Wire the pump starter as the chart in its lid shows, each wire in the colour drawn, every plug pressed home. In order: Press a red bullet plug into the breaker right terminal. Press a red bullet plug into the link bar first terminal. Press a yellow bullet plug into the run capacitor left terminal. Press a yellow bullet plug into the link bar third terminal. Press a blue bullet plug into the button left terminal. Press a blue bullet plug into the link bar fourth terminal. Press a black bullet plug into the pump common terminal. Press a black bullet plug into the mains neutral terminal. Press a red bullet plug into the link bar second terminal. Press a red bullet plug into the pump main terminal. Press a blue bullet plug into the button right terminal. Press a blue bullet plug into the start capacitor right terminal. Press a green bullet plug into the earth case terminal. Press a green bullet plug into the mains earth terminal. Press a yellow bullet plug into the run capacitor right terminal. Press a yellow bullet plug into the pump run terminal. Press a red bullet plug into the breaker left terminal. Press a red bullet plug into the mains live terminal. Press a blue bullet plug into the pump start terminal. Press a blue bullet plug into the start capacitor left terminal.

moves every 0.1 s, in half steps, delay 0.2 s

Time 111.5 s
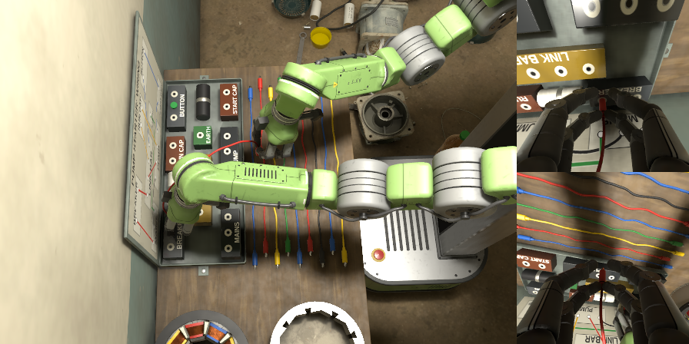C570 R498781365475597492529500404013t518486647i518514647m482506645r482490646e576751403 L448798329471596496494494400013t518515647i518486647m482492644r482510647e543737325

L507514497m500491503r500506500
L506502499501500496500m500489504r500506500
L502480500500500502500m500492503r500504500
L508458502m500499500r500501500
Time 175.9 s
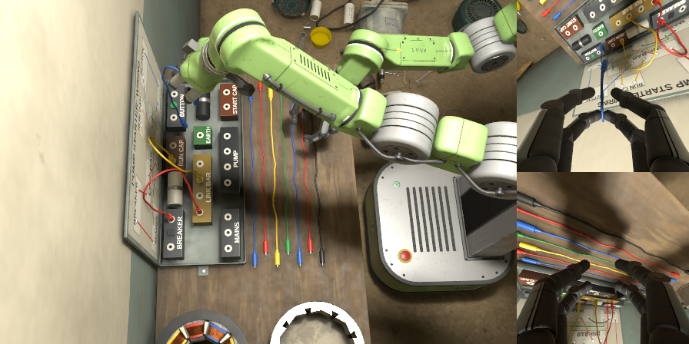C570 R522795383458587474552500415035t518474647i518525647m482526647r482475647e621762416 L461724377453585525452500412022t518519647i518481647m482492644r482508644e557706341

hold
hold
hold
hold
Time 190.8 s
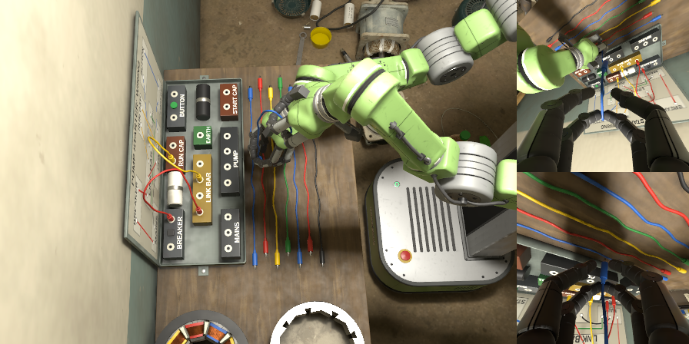C570 R496798365457587474552500415017t518484647i518516647m482506644r482493645e595757406 L507726356456587524452500412022t518519647i518481647m482492644r482508644e587727329

R502498500500498500500m500511502r500490502
R502498502502494498500
R501498504503486496500m500509502
R499496504505476495500
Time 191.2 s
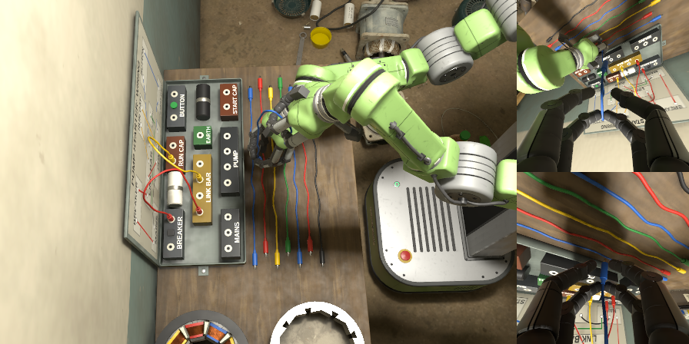C570 R496798365459587473555500416017t518484647i518516647m482514646r482486646e594756406 L507726356456587524452500412022t518519647i518481647m482492644r482508644e587727329

R499496506505470495500
R497496505508466493500
R497498505508464493500
R497496505508464493500
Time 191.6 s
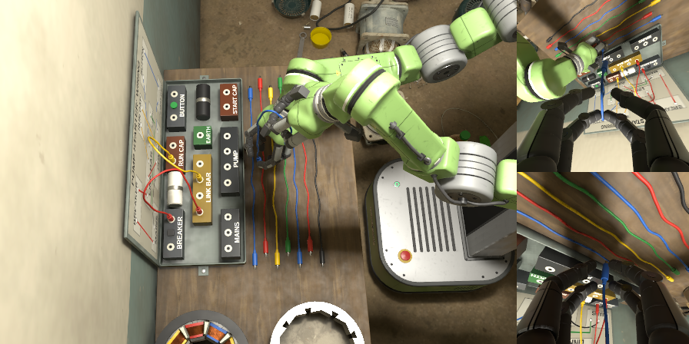C570 R495797366469590469572501431017t518484647i518516647m482516647r482484647e589754406 L507726356456587524452500412022t518519647i518481647m482492644r482508644e587727329

R499498506508464493500
R497496505506466493500
R499498504503478495500
hold
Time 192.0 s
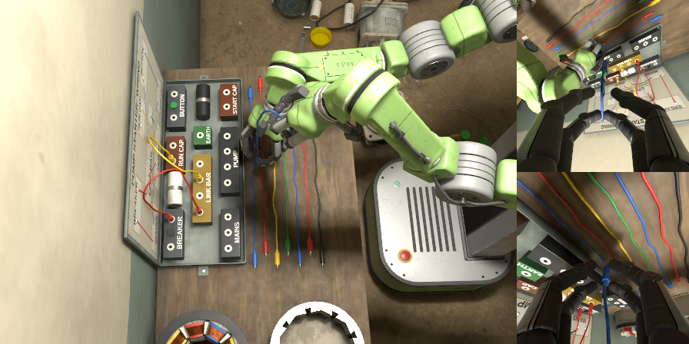C570 R494797367482593467587500451017t518484647i518516647m482516647r482484647e581749406 L507726356456587524452500412022t518519647i518481647m482492644r482508644e587727329

hold
hold
hold
R506498499
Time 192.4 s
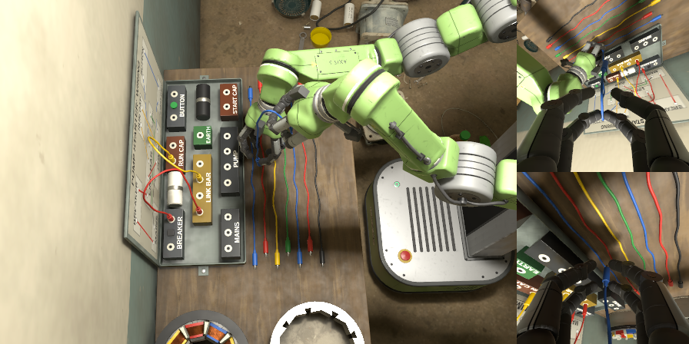C570 R494797367482593467588499452017t518484647i518516647m482516647r482484647e580748406 L507726356456587524452500412022t518519647i518481647m482492644r482508644e587727329

R511500498
hold
hold
hold
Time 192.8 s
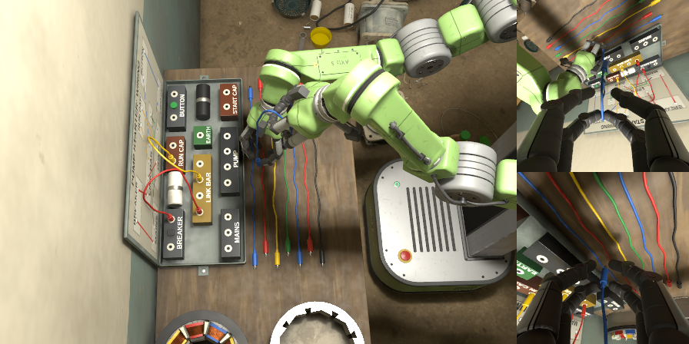C570 R496797367482593467588499452017t518484647i518516647m482516647r482484647e581748406 L507726356456587524452500412022t518519647i518481647m482492644r482508644e587727329

hold
Rm500486496r500514496
hold
Rm500489497
Rm500489496r500511496
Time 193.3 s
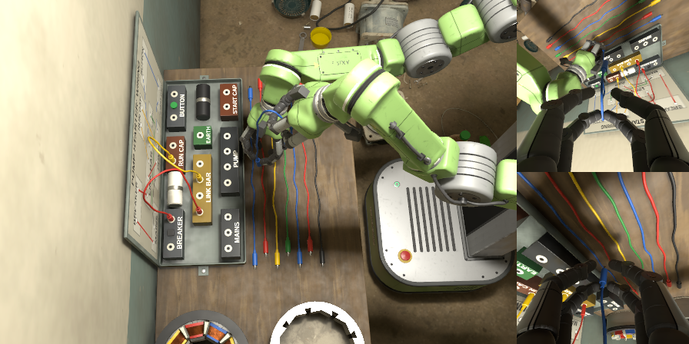C570 R496797367482593467588499452017t518484647i518516647m482509645r482491645e581748406 L507726356456587524452500412022t518519647i518481647m482492644r482508644e587727329

Rm500483494r500517494
Rm500480492r500520491
Rm500479490r500522489
Rm500477487r500523487
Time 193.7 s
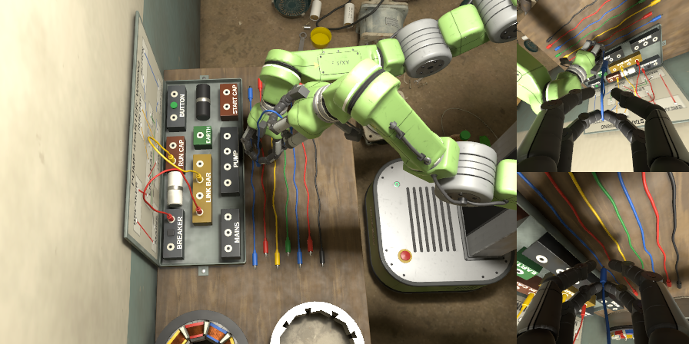C570 R496797367482593467588499452017t518484647i518516647m482508646r482491646e581748406 L507726356456587524452500412022t518519647i518481647m482492644r482508644e587727329

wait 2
R512496502502496500500 L508518473495512497500
R520494504504492501500 L511538447491522494500
R525494505504492499500 L512548433489528494500
R526494503504492499500 L514548433487528493500
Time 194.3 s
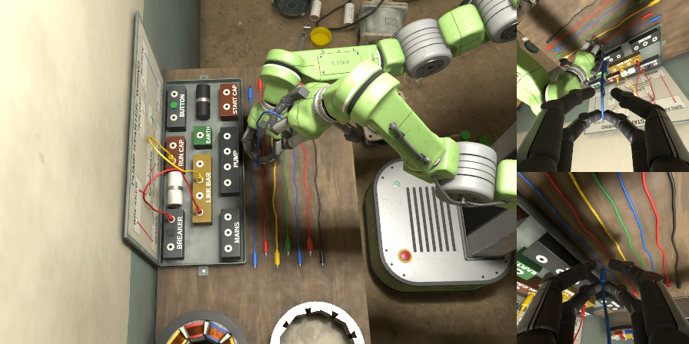C570 R497797368483593468589500454017t518484647i518516647m482508646r482491646e582749406 L507730350460588524446498416022t518519647i518481647m482492644r482508644e588727326

R523496505504490499500 L514548433488528491500
R523496505504490499500 L513548437488528491500
R523496505505492497500 L513546439487528493500
R523494505504492499500 L518548442487528493500
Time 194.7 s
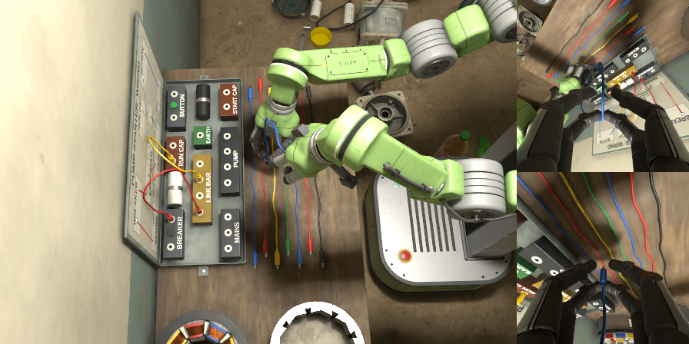C570 R502796368486594469591501460017t518484647i518516647m482508646r482491646e585750407 L510739338469592524431496428022t518519647i518481647m482492644r482508644e591728320

R523494507504492499500 L527546448487526493500
R525494507504490499500 L536546454487526493500
R525494505504490499500 L539544459487526493500
R525494505504492499500 L541544460488526491500e520514494
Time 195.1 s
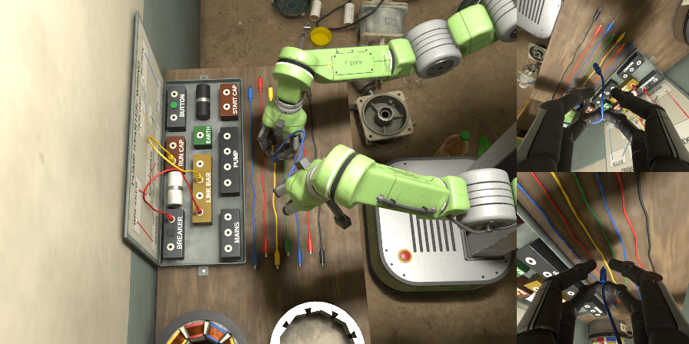C570 R506795370488595472594501465017t518484647i518516647m482508646r482491646e588750407 L514749326478595521418494443022t518519647i518481647m482492644r482508644e596728316

R523494505505492497500 L541546460488526491500
R522496504505490497500 L540546463487526493500
R522494504504490499500 L540544463487526493500e523512497
R525496505504492499500 L542542466489524492500e521516498
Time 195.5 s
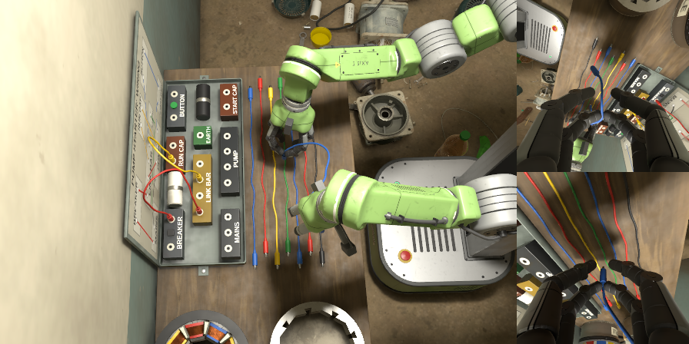C570 R511794371491596474596501471017t518484647i518516647m482508646r482491646e590750407 L522759317487598517408494461022t518519647i518481647m482492644r482508644e601731315

R525494505504492499500 L541538472489522494500e521516498
R523494505504490499500 L541536478491520494500e522518501
R523494505504490499500e502500500 L541534482491520494500e526514503
R523496505505492497500 L541532482491518494500
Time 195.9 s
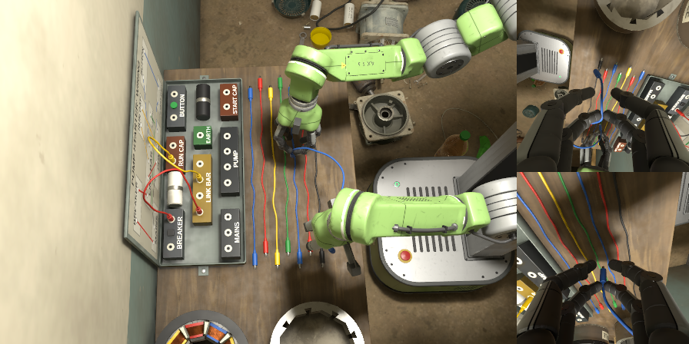C570 R516793372494597477598501478017t518484647i518516647m482508646r482491646e593750407 L532769310494599510402497479022t518519647i518481647m482492644r482508644e607735315

R523496505504492499500 L540532484491518494500
R523496505504492499500 L538532485493516496500
R516498503502494498500 L524520491495510497500
R506496501
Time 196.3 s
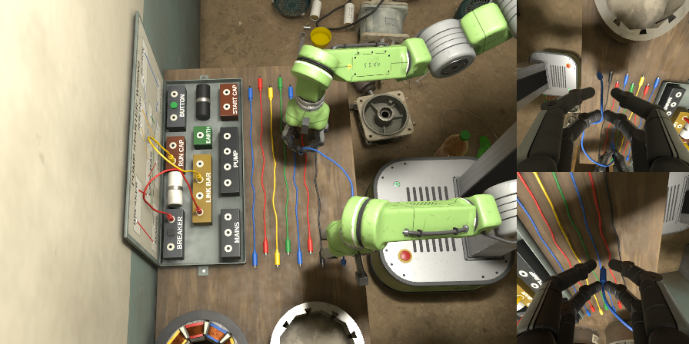C570 R521793373496598479599501484017t518484647i518516647m482508646r482491646e595751407 L539775306499600505400499491022t518519647i518481647m482492644r482508644e613737316

hold
Re504490501
L502498500
hold
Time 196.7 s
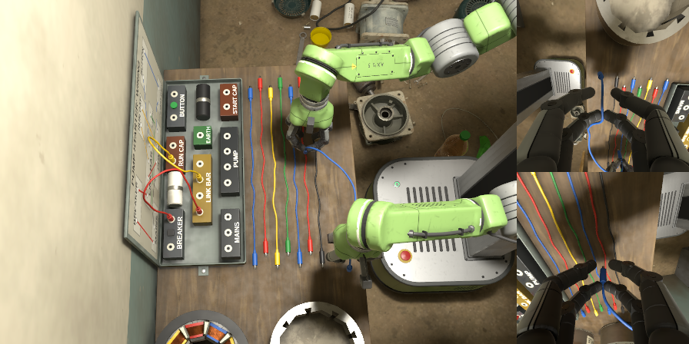C570 R522793373497598480599500486017t518484647i518516647m482508646r482491646e595750407 L541777305500600504400500494022t518519647i518481647m482492644r482508644e614737316

hold
hold
L502500502
hold
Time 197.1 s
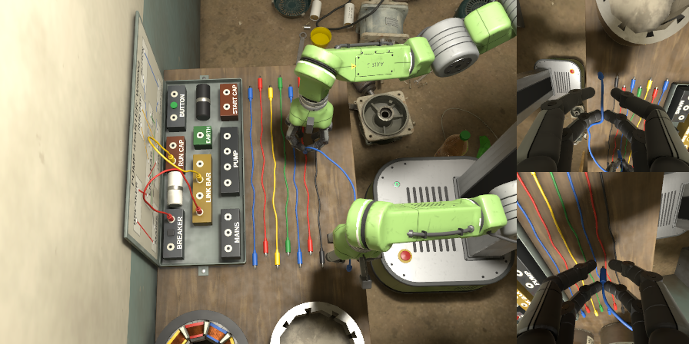C570 R522793373497598480599500486017t518484647i518516647m482508646r482491646e595750407 L541777305500600504400500494022t518519647i518481647m482492644r482508644e614737316

hold
hold
R507500516504498501500 L503518507
R512500529508496500500 L502536511
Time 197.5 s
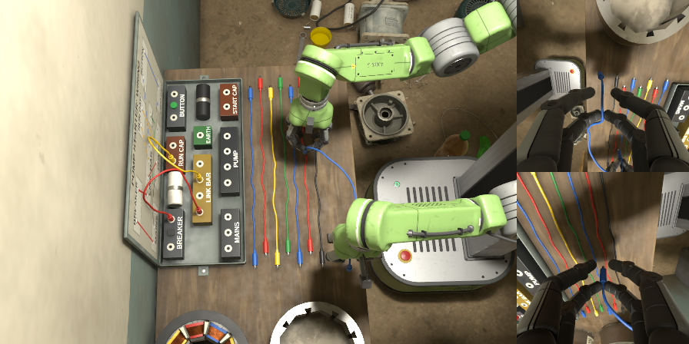C570 R522793373497598480599500486017t518484647i518516647m482508646r482491646e595750407 L541777305500600504400500494022t518519647i518481647m482492644r482508644e614737316

R515502538508496500500 L501544516
R515502538508496500500 L500540520498500502500
R515502538510496500500 L500536529496502501500
R513500535511496498500 L500530537496502501500
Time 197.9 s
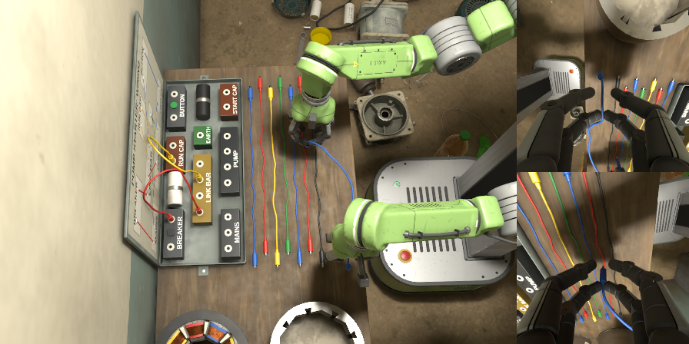C570 R524793380497599485599501488017t518484647i518516647m482508646r482491646e598750409 L541785308500600503400500494022t518519647i518481647m482492644r482508644e615743317

R515502536511496498500 L501526543494502501500
R513502535510494500500 L501524545494502501500
R515502534510494500500 L501522545494502501500
R513500533510496500500 L502522547494502501500
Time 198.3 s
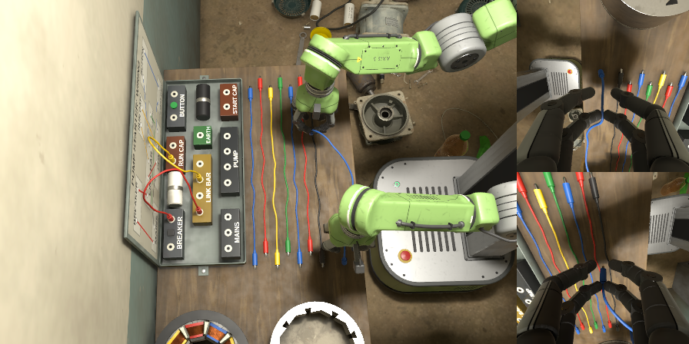C570 R526794386498600492600501491017t518484647i518516647m482508646r482491646e601749410 L541791316500600499400500495022t518519647i518481647m482492644r482508644e616747319

R515502536511496498500 L502522547494502501500
R515502536509496498500 L500522547494500499500
R513502535508496500500e513490507 L500526547496500499500
R513502535510496500500 L501530545496502501500e494520509
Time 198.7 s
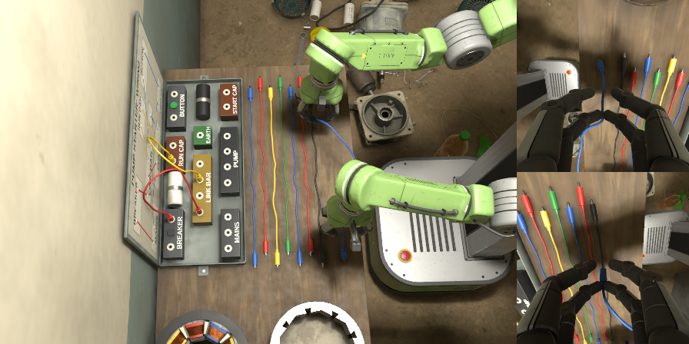C570 R529794394499600499600501495017t518484647i518516647m482508646r482491646e603749412 L540796325500600494400500497022t518519647i518481647m482492644r482508644e615749321

R515502534510496500500 L502532541496502501500
R515502534511496498500 L500530537
R513500533511494498500 L501528533498500500500
R513502533510494500500 L501530527
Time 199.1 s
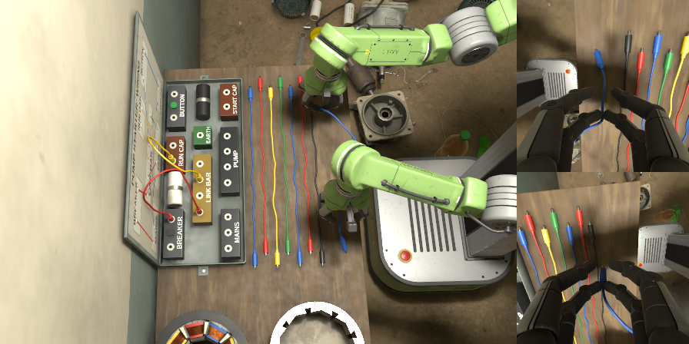C570 R532795401499600505600501498017t518484647i518516647m482508646r482491646e607748413 L540802334500600490400500497022t518519647i518481647m482492644r482508644e614753323

R515502536510496500500 L502530521
R514500531508496500500 L503526517
R510500520506498499500 L502514509
L502504502
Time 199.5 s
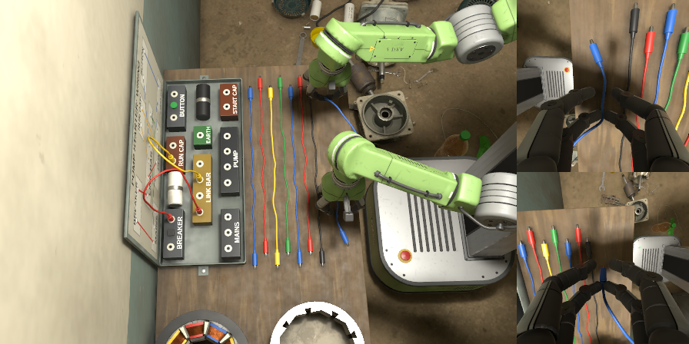C570 R535795410499599513600500502017t518484647i518516647m482508646r482491646e610748414 L540810340501599490400500497022t518519647i518481647m482492644r482508644e613755324

hold
hold
hold
hold
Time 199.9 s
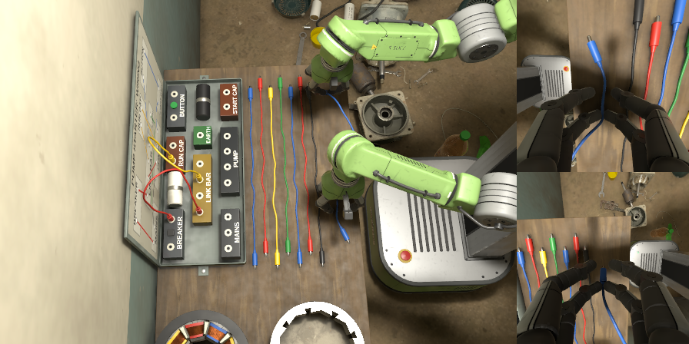C570 R535795411499599514600500502017t518484647i518516647m482508646r482491646e610748414 L540810340500599490400500497022t518519647i518481647m482492644r482508644e613755324

R499498504 Lt500498499i500502499m500495502r500504502
R498498508 L502496500t500493497i500510496m500504499r500496499
R498500512 Lt500498500i500503500m500495502r500504502
R498500512 L500496500t500497499i500505499m500503499r500497499
